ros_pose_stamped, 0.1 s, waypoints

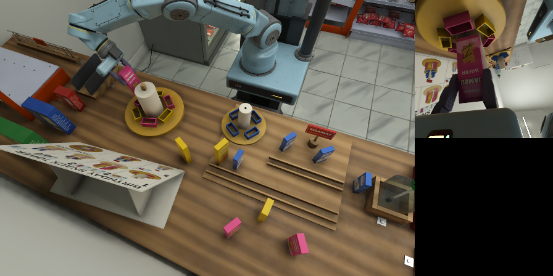R 456 -355 1001, 7 70 -71, -98 18 8, 43. Base. Camera 888 171 1604, -42 -25 -87, -40 91 -7
pose: {position: {x: 0.4562, y: -0.3545, z: 1.0014}, orientation: {x: -0.580, y: 0.719, z: 0.274, w: 0.267}}
gripper: {position: 0.0427}
base: {forward: 0.0000, left: 0.0000, turn_left: 0.000}

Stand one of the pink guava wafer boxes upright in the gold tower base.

pose: {position: {x: 0.4649, y: -0.3572, z: 0.9817}, orientation: {x: -0.564, y: 0.725, z: 0.278, w: 0.281}}
gripper: {position: 0.0341}
